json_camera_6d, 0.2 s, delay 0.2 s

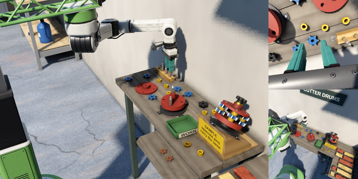R 197 -123 1787, 6 85 52, -32 -47 82, 36. Base. Camera 990, -7 -85 -52
{"arm": {"position": [0.197, -0.123, 1.787], "rotation": [-0.945, 0.215, -0.247, -0.322, -0.472, 0.820], "gripper": 0.036}, "base": [0.000, 0.000, 0.000]}

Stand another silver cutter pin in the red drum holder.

{"arm": {"position": [0.206, -0.146, 1.881], "rotation": [-0.911, 0.263, -0.318, -0.408, -0.454, 0.792], "gripper": 0.036}, "base": [0.000, 0.000, 0.000]}
